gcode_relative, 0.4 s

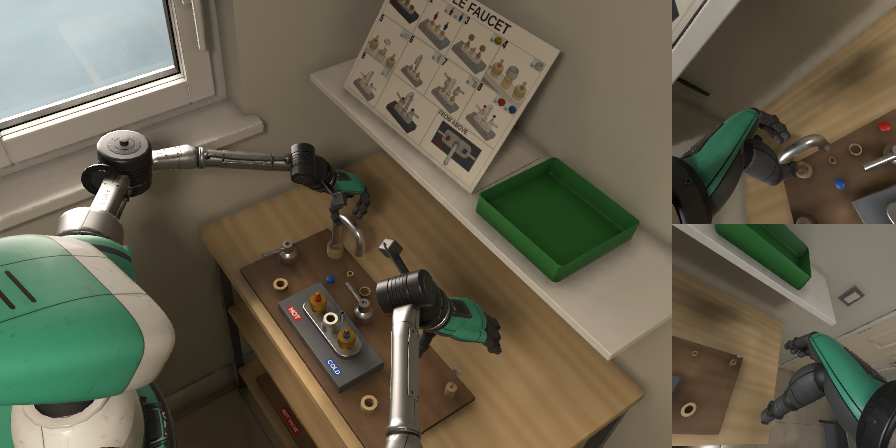R 570 27 327, 0 0 -100, 100 0 0, 96, tips 15 -12 123, 21 106 124, 4 106 125, -13 107 122, -28 104 102. L 553 479 181, 0 0 -100, -96 -28 0, 36, tips 15 -21 124, 23 -72 125, 6 -72 125, -10 -40 67, -21 -39 60. Base. Camera 195 -479 1237, 22 65 -73, 95 -31 2

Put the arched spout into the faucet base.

T2 G91 G1 X0.3 Y0.1 Z-10.9 A0.0 B0.0 C0.0 S35.9
